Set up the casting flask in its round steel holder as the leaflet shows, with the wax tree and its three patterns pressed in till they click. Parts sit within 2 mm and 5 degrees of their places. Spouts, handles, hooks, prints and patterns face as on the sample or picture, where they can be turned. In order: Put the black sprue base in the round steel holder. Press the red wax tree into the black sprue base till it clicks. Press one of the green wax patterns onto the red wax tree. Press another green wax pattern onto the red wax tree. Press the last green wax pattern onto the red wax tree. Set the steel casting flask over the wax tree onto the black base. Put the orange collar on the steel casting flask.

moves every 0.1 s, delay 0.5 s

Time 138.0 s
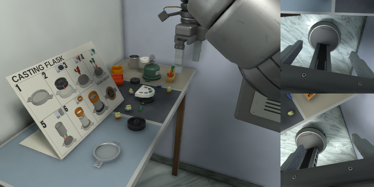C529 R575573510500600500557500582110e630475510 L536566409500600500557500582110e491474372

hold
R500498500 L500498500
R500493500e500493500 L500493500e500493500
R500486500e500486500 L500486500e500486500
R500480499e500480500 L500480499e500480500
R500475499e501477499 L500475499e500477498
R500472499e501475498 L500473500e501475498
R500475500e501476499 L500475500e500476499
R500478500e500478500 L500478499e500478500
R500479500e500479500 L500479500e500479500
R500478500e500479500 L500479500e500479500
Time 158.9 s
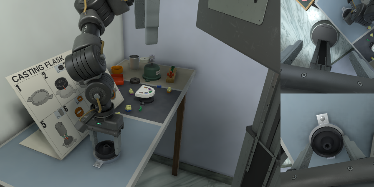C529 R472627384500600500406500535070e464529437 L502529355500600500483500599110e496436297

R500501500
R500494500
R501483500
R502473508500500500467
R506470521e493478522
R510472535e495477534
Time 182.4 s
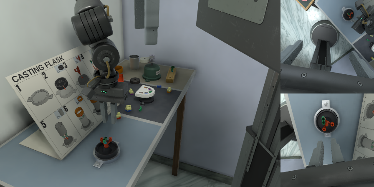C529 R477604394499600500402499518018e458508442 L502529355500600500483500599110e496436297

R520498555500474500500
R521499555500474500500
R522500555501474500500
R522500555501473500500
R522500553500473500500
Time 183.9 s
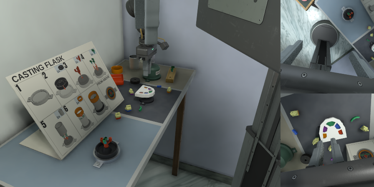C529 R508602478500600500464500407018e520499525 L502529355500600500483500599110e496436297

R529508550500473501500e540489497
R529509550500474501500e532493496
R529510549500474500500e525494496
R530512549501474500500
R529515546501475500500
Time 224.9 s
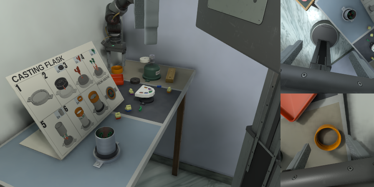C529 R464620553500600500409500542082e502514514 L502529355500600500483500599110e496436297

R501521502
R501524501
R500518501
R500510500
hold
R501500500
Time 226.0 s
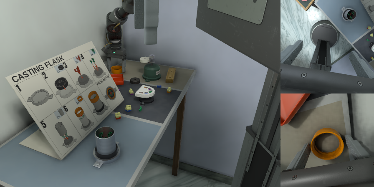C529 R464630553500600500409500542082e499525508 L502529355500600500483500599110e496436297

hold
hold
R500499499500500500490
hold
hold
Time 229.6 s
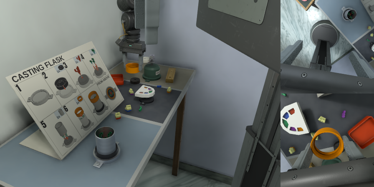C529 R491602491499600500409499542067e527497528 L502529355500600500483500599110e496436297

R496496442
R495496442
R493497441e440506435
R491498442e445498430
R488498442e452491427
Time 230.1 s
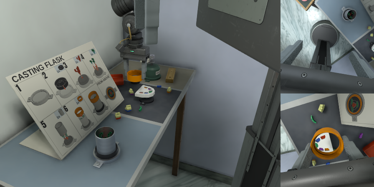C529 R494599461500600500409500542067e505503518 L502529355500600500483500599110e496436297

R486499443e463493432
R484500443e472497437
R482502444
R480503445
R479504447
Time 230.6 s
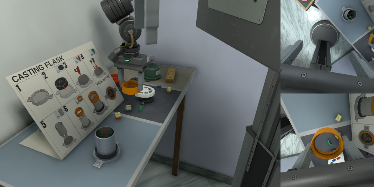C529 R490598432500600500409500542067e473506488 L502529355500600500483500599110e496436297

R478507448
R478510452
R482513463
R488513477e500505478
R494509489e500502489
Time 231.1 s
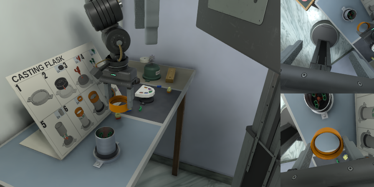C529 R481599403500600500409500542067e459505456 L502529355500600500483500599110e496436297

Re500500496
hold
R500500501
R500501500
R500505500
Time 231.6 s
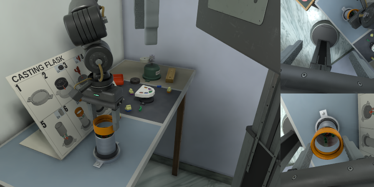C529 R473605384500600500409500542067e458508437 L502529355500600500483500599110e496436297

R500510501
R500513502
R500512501
R501510501
R501510501
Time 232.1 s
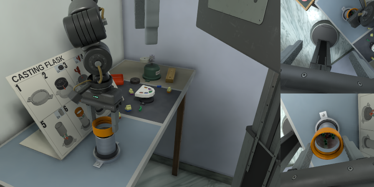C529 R473605384500600500409500542067e458509436 L502529355500600500483500599110e496436297

R500510501
R500508501
hold
R500508501
hold
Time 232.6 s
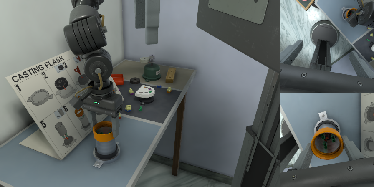C529 R473610384500600500409500542067e459512436 L502529355500600500483500599110e496436297

hold
R500504501
R500501501
R500501501500499500500
R500500500501497500512
hold
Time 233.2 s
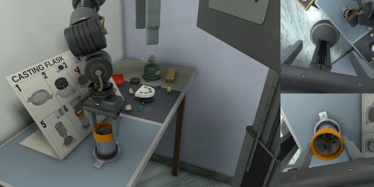C529 R473611384500600499409500541066e459513436 L503529355500600500483500599110e496436297

hold
hold
R500498500
R500492500
R500483500
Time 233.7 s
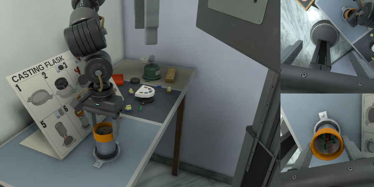C529 R473611384500600500408500539075e459513436 L502529355500600500483500599110e496436297

R500472500
R500466500
R500469500e496474502
R501477500e497476499
R500488500e498484499
Re499492499
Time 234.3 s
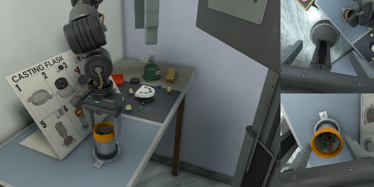C529 R473608384500600500408500539078e458511436 L502529355500600500483500599110e496436297

hold
R500500500
hold
hold
hold
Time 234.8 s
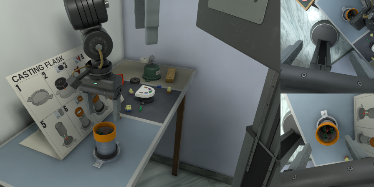C529 R473595384499600500408499539078e457500436 L502529355500600500483500599110e496436297

hold
hold
hold
hold
hold
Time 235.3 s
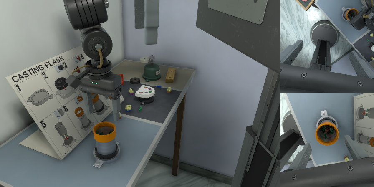C529 R473595384500600500408500539078e457499436 L502529355500600500483500599110e496436297

hold
hold
hold
hold
hold
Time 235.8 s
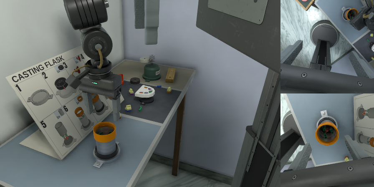C529 R473595384500600500408500539078e457499436 L502529355500600500483500599110e496436297

done
